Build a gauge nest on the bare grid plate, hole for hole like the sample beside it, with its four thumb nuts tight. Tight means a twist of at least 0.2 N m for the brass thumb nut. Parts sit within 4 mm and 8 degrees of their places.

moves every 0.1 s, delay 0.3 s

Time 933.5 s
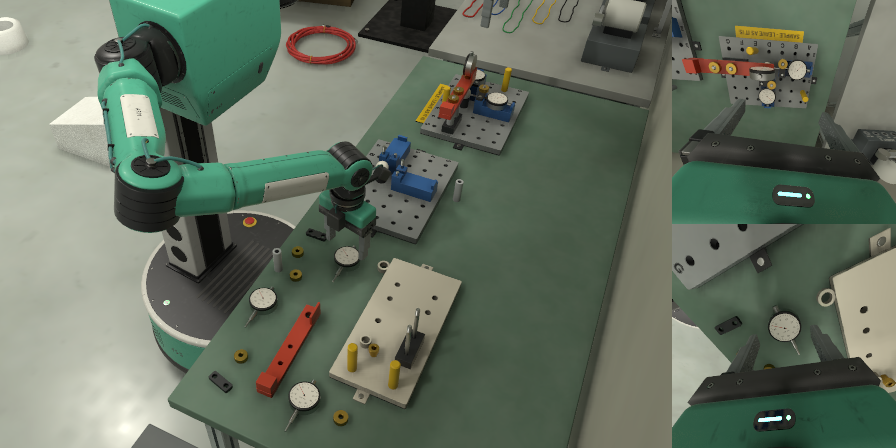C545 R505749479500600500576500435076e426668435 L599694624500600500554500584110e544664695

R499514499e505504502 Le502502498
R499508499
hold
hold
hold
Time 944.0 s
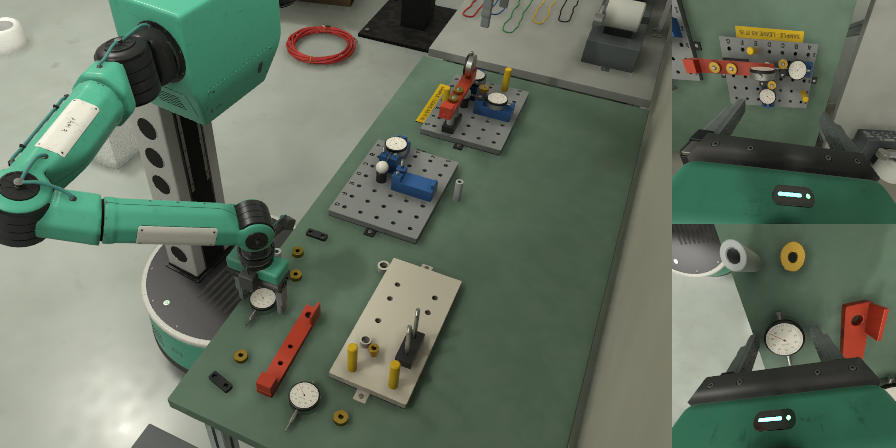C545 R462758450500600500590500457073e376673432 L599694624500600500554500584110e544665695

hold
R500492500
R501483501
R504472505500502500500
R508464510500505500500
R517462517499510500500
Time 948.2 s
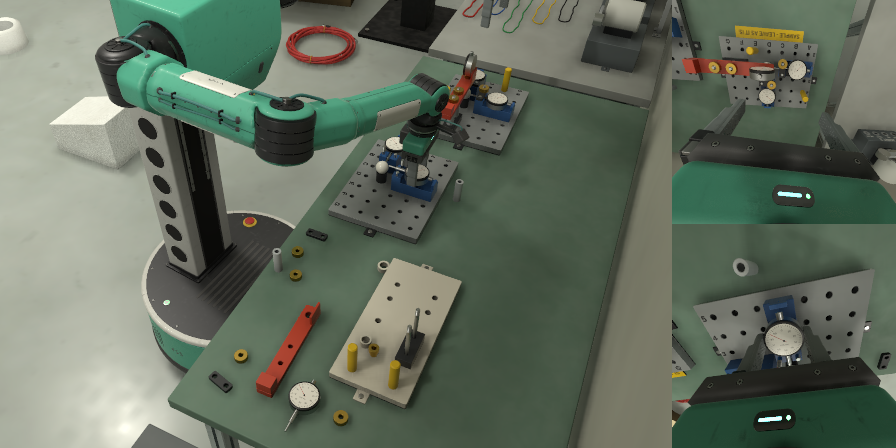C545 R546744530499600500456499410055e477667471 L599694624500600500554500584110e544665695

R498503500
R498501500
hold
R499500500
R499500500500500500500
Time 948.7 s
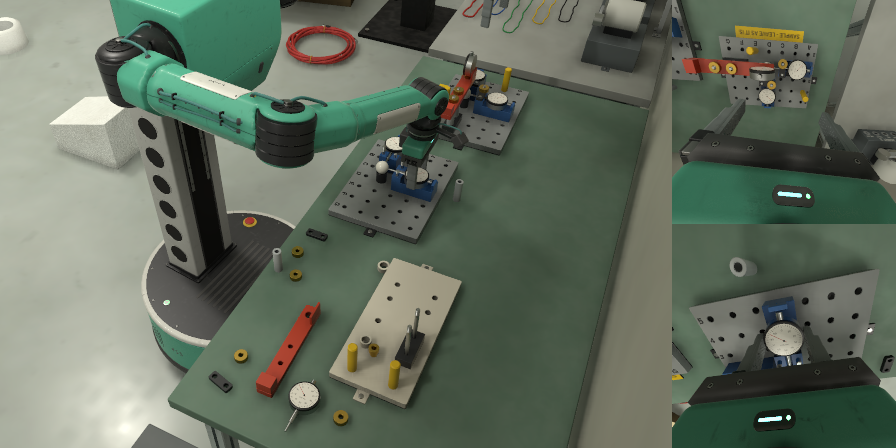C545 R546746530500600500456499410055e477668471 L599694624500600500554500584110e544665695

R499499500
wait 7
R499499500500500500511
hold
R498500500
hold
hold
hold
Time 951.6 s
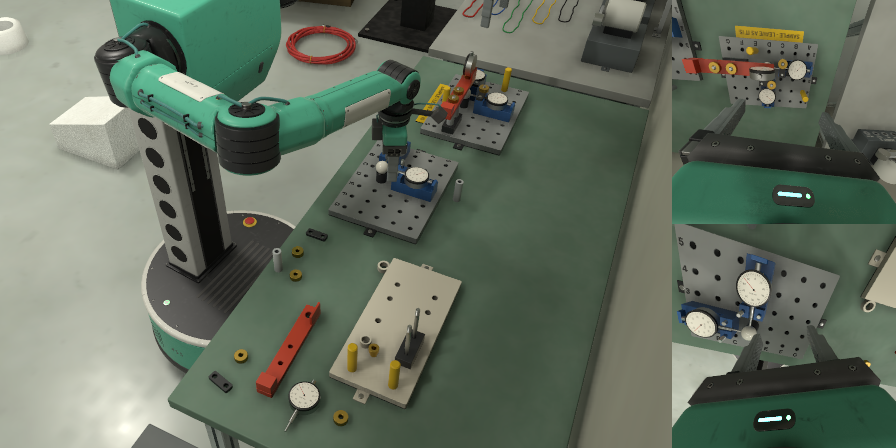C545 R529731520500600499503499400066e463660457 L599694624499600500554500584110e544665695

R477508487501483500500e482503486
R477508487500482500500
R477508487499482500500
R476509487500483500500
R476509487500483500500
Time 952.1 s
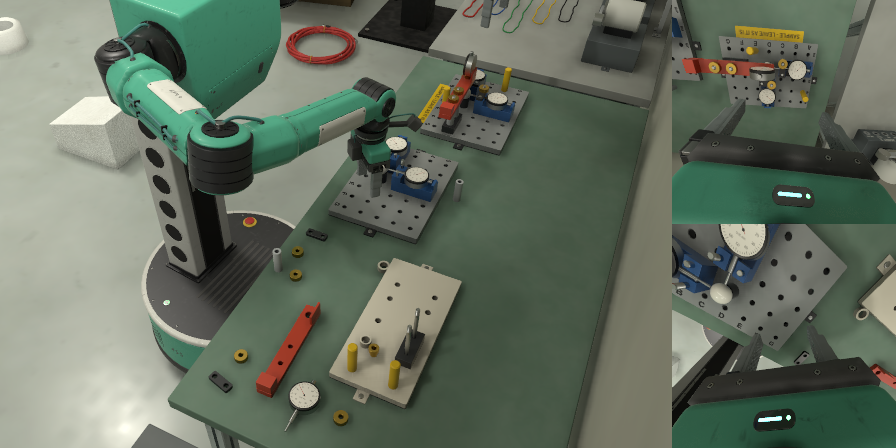C545 R516736513500600500536500407066e453662449 L599694624499600500554500584110e544665695

R477508487500483500500
R477508487500482500500
R476509487500482501500
R477509487500482501500
R478508488500483500500
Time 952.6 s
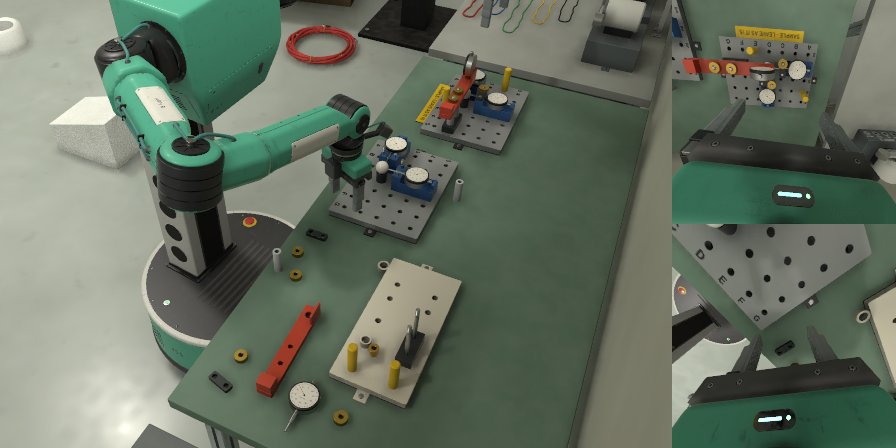C545 R504741506500600500565500424066e442665442 L599694624500600500554500584110e544665695

R479508489500485500500e481500492
R482509490500487500500e483502493
R486510492500489500500e486505494
R490511495500493500500
R494510497500497500500
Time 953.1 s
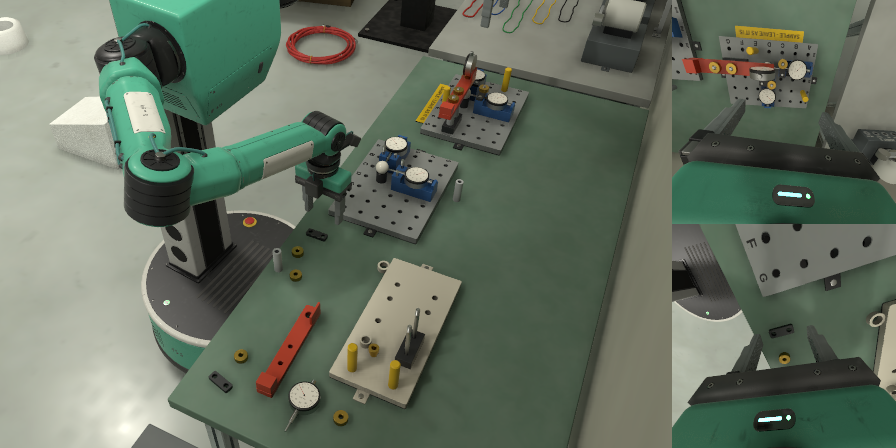C545 R492746500500600500586500449066e430667436 L599694624500600500554500584110e544665695

R497506499
hold
hold
R499505500
R499510499
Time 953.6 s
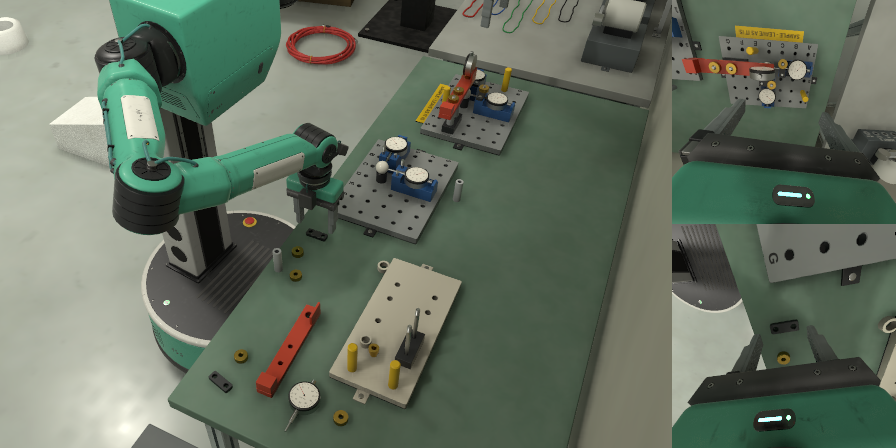C545 R489751498500600500590500457066e426669435 L599694624500600500554500584110e544665695

R499513499
R499514500
R499511500
R499507500
hold
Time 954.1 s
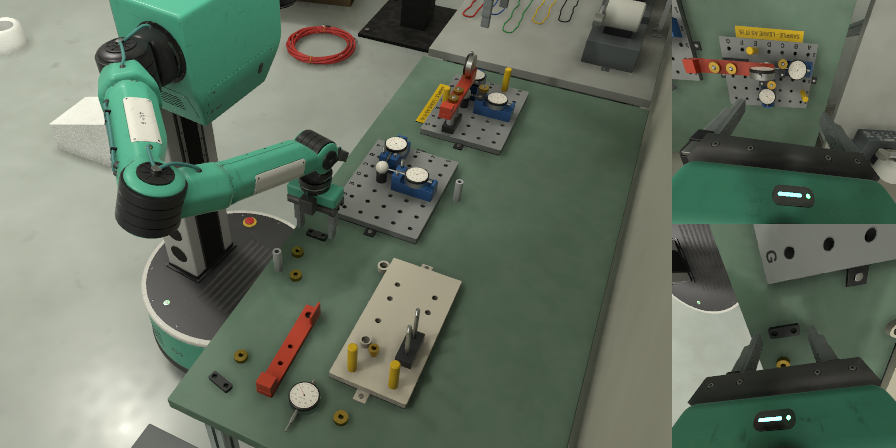C545 R489756498499600500590500457066e427672435 L599694624500600500554500584110e544665695

hold
R498499500500500500470
hold
hold
hold
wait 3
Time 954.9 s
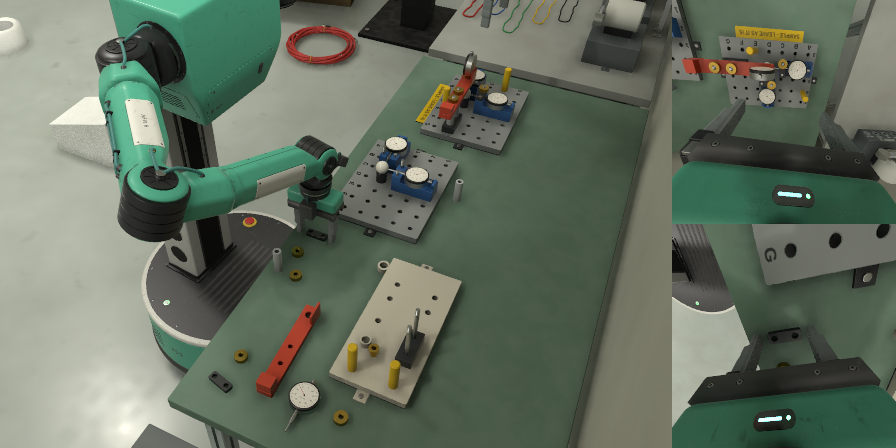C545 R489759498499600500590500457066e427674435 L599694624500600500554500584110e544665695

hold
hold
hold
R500492500
R501484502
R507476510
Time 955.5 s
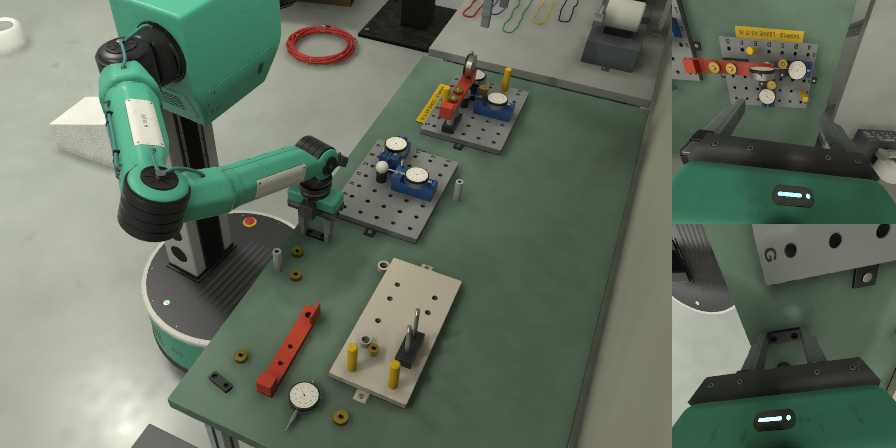C545 R489759498499600500590500457047e427674435 L599694624500600500554500584110e544665695

R514471519e522485509
R522473528e535483515
R527477534
R529481537
R530483538
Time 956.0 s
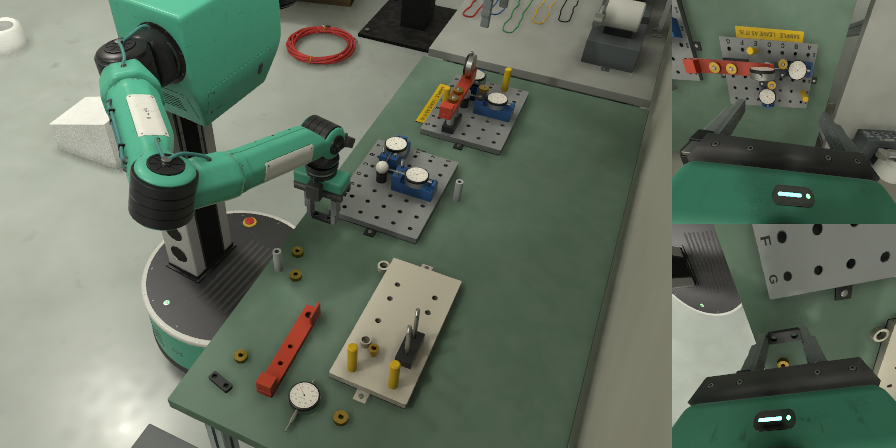C545 R494748504500600500590500457047e432669437 L599694624500600500554500584110e544665695

R530483538
R529484539
R529484539e537491533
R530484538
R529486537
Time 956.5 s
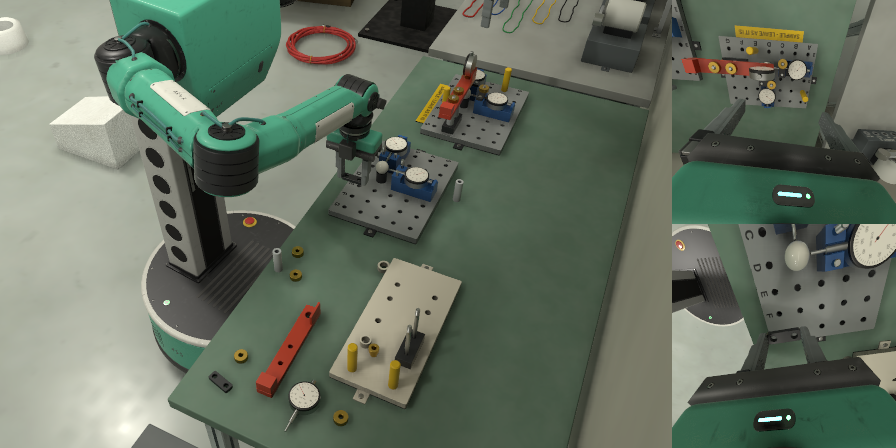C545 R511738524499600499590501457047e455664450 L599694624500600500554500584110e544664695

R527490534
R522497529
R516504522
R509509512
R503510504
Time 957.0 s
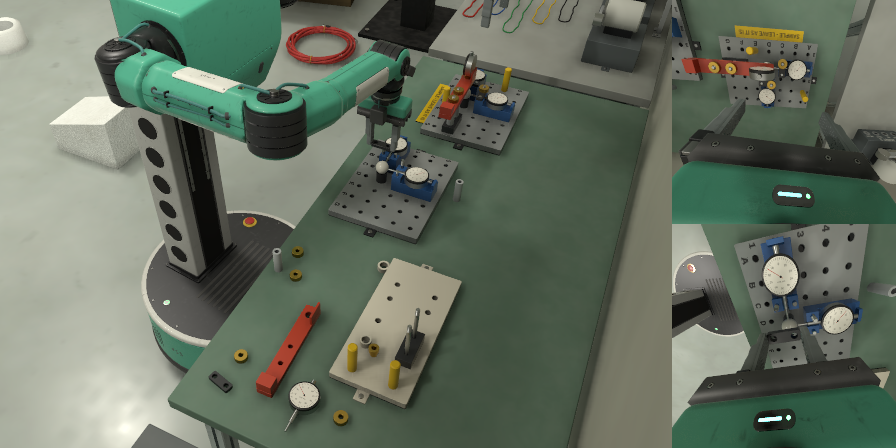C545 R528732544499600499590501457047e474661468 L599694624500600500554500584110e544665695

R500506500
R499501500
hold
hold
hold
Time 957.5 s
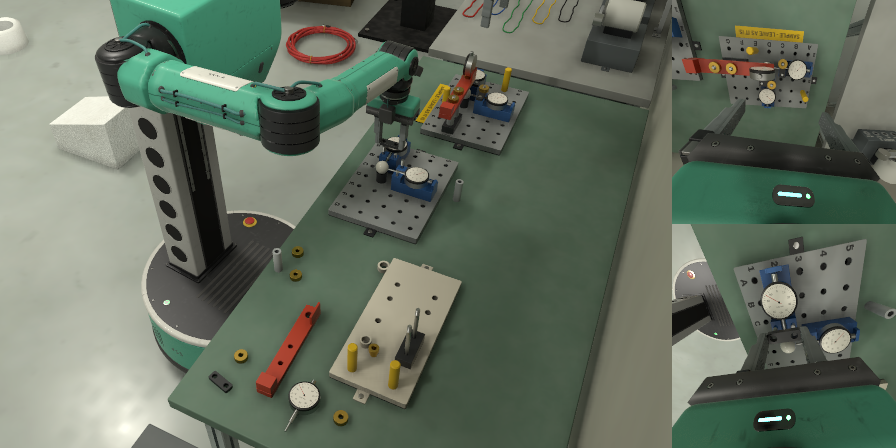C545 R532736549500600500590500457047e479664474 L599694624500600500554500584110e544665695

R498501499
R498503500500501500500
R499504500
R499504500
R499504500
R499504500
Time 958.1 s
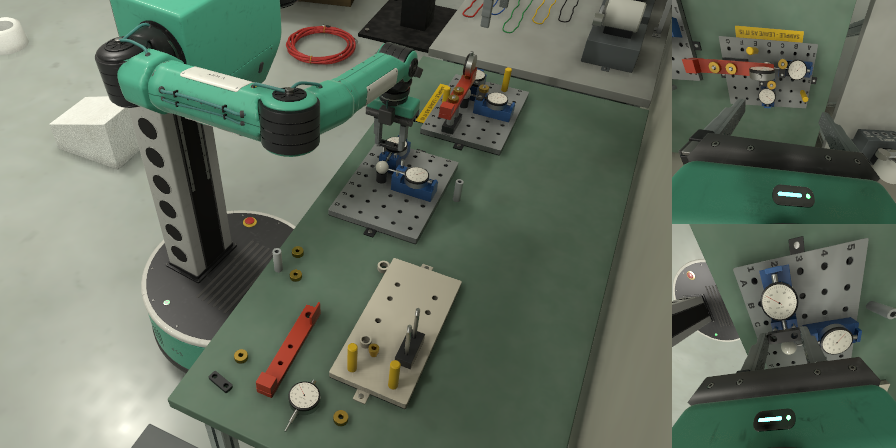C545 R532737549499600500590500456047e479664475 L599694624500600500554500584110e544665695

R498505500
R498504500
R499504500
R499504500
R498504500
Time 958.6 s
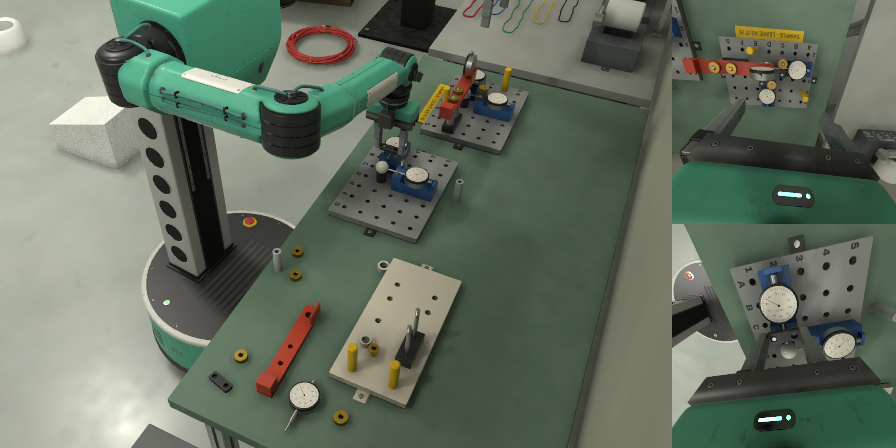C545 R532740549500600499590500456047e479666475 L599694624500600500554500584110e544665695

R498504500
R499504500
R499503500
R498502500
hold
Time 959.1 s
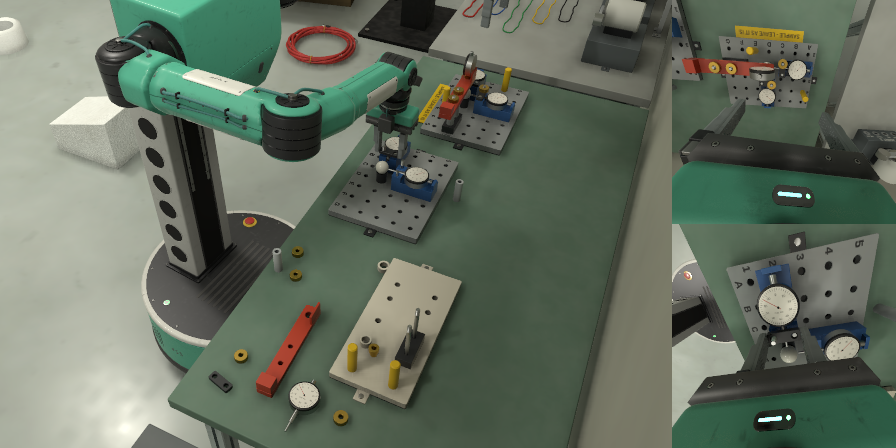C545 R532743549500600499590500456047e479667475 L599694624500600500554500584110e544665695

hold
R499499500
hold
hold
hold
R498499500500500500510
R498499500500500499509
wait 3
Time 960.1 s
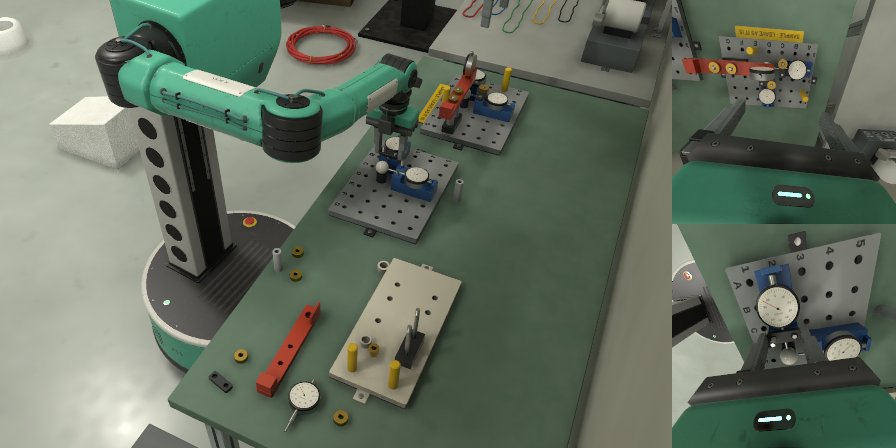C545 R532743549499600499590500456047e480668475 L599694624500600500554500584110e544665695

hold
R499500499
hold
hold
hold
R499491500
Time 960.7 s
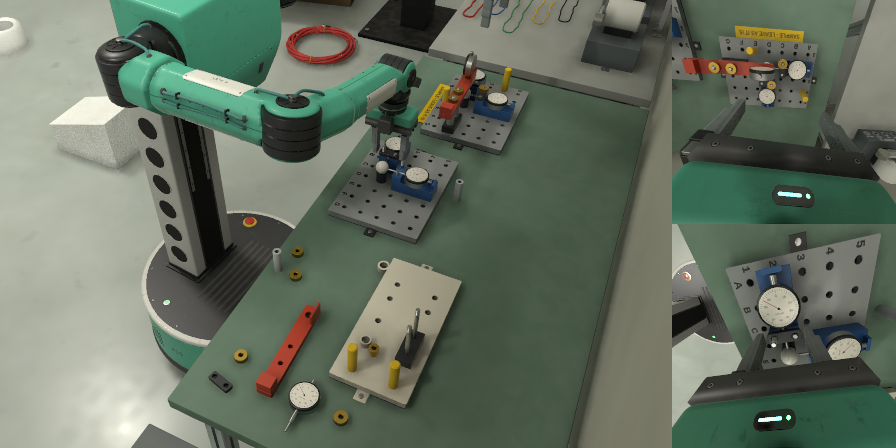C545 R532744549500600499590500456056e479668475 L599694624500600500554500584110e544665695

R498482498
R493473489
R486471479500501500510
R479477467500502500500
R474487457500502500500
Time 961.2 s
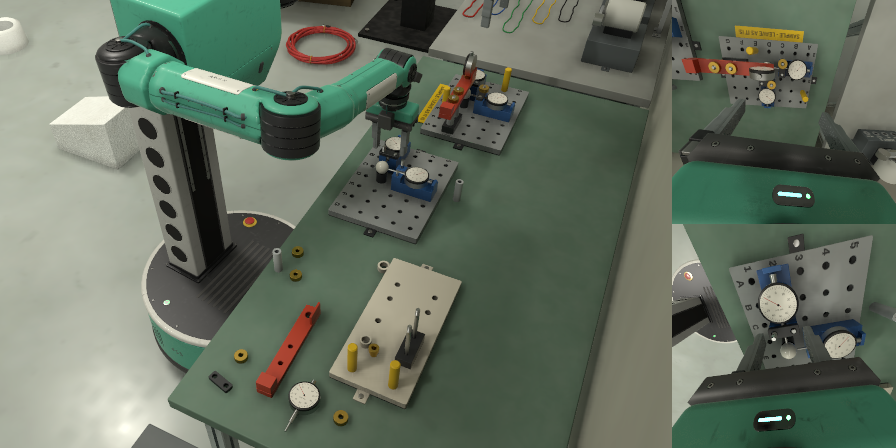C545 R531739549500600499590499456056e479666474 L599694624499600500554500584110e544665695

R472496453500502501500
R472501453500502501500
R472504453500502501500e461500467
R472505454500503500500
R472504453
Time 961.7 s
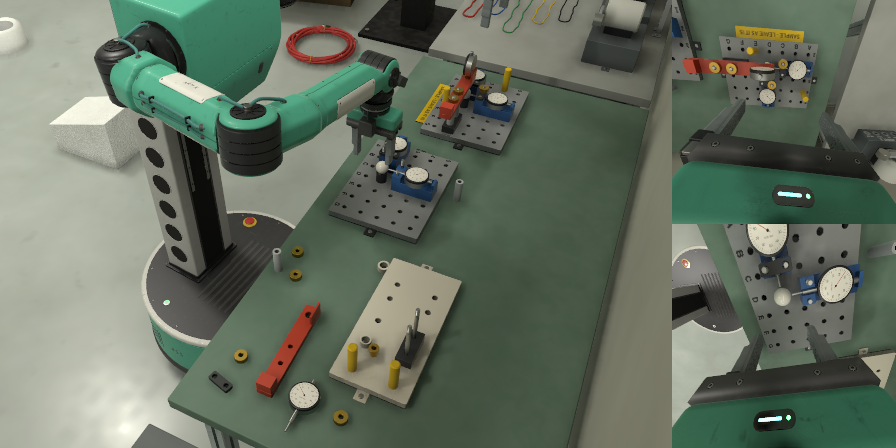C545 R519731528500600500588500453066e464661458 L599694624500600500554500584110e544665695

R471505453500502500500
R472504453500503501500
R472504453e454503481
R472504453499502500500e453502484
R472504454499503500500e452504486
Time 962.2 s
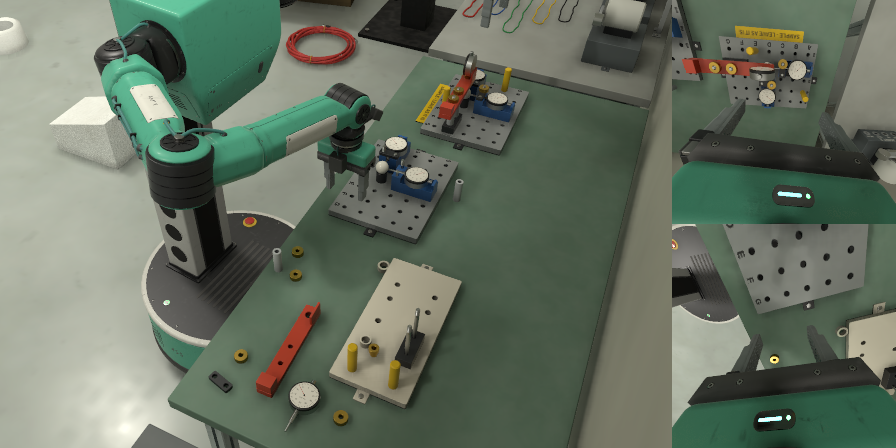C545 R504734502500600500586500449066e439662440 L599694624499600500554500584110e544665695

R472504453e452505489
R472505453500502500500
R472504453500503500500
R472504453
R473505454500502500500
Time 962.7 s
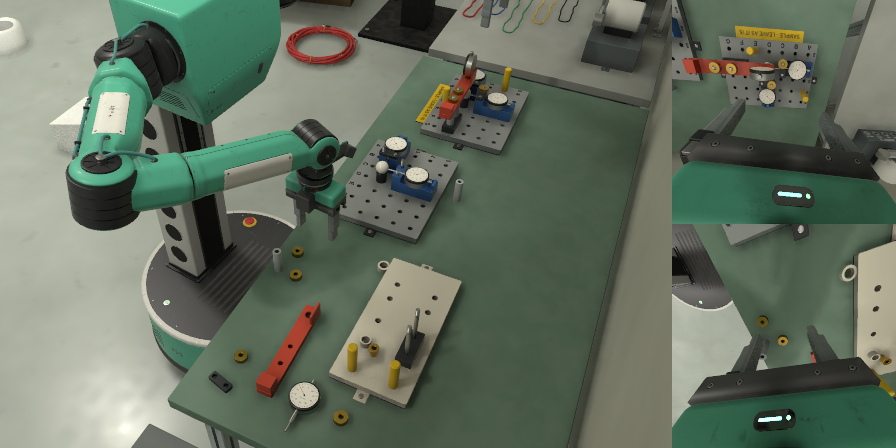C545 R488736476500600500584500446066e411664432 L599694624500600500554500584110e544665695

R472505454500503500500e460504502
R472504453
R473504454499502500500
R473504454499503500500
R472504453
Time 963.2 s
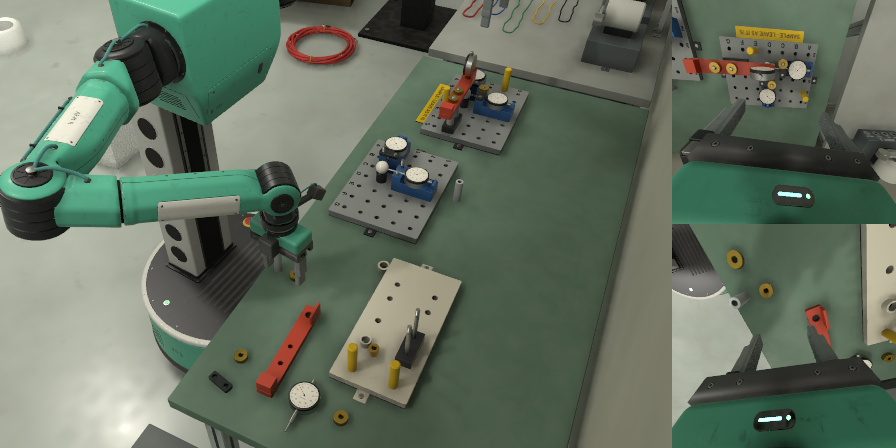C545 R473739451500600500581500442066e385668431 L599694624500600500554500584110e544665695

R472504453500502501500
R473505454500503501500
R474506455499503500500
R475508458
R480513467499501500500e494501503
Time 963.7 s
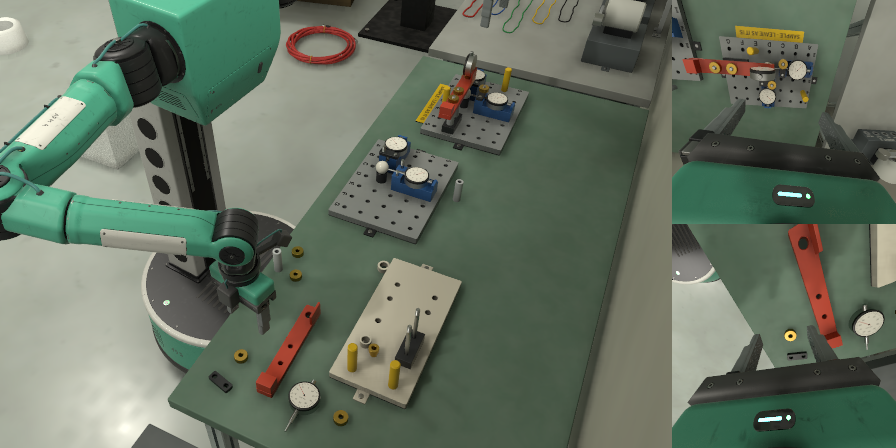C545 R458742425499600500579501438066e367672434 L598694624500600500554500584110e544665695

R485516476500501500500e499500501
R492515487500501500500e502501500
R496512495e503501499
R499505499
hold
